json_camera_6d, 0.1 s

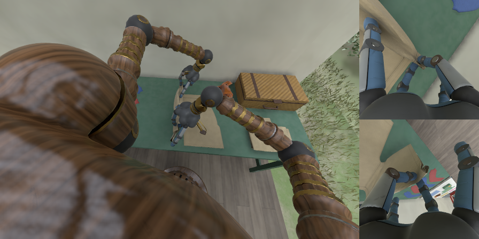R -23 26 668, -51 40 76, -86 -32 -40, 1, tips 0 -22 176, 116 0 177, 0 -1 176, -116 0 177. L 20 -281 961, -52 39 76, -85 -33 -41, 3, tips 0 7 178, 126 0 173, 0 -15 178, -127 0 172. Base. Head 37 60. Camera 1642, 0 -49 -87
{"right": {"position": [-0.023, 0.026, 0.668], "rotation": [-0.087, 0.857, -0.508, -0.856, -0.325, -0.401], "gripper": 0.001, "thumb": [0.000, -0.022, 0.176], "index": [0.116, 0.000, 0.177], "middle": [0.000, -0.001, 0.176], "ring": [-0.116, 0.000, 0.177]}, "left": {"position": [0.020, -0.281, 0.961], "rotation": [-0.093, 0.858, -0.506, -0.849, -0.334, -0.409], "gripper": 0.003, "thumb": [0.000, 0.007, 0.178], "index": [0.126, 0.000, 0.173], "middle": [0.000, -0.015, 0.178], "ring": [-0.127, 0.000, 0.172]}, "base": [0.000, 0.000, 0.000], "head": [0.648, 1.049]}

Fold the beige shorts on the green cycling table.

{"right": {"position": [-0.022, 0.026, 0.668], "rotation": [-0.087, 0.857, -0.507, -0.853, -0.328, -0.407], "gripper": 0.000, "thumb": [0.000, -0.004, 0.165], "index": [0.116, 0.000, 0.177], "middle": [0.000, -0.028, 0.154], "ring": [-0.115, 0.000, 0.177]}, "left": {"position": [0.021, -0.281, 0.961], "rotation": [-0.092, 0.857, -0.507, -0.847, -0.335, -0.412], "gripper": 0.000, "thumb": [0.000, -0.015, 0.162], "index": [0.129, 0.000, 0.171], "middle": [0.000, 0.017, 0.156], "ring": [-0.129, 0.000, 0.171]}, "base": [0.000, 0.000, 0.000], "head": [0.648, 1.049]}
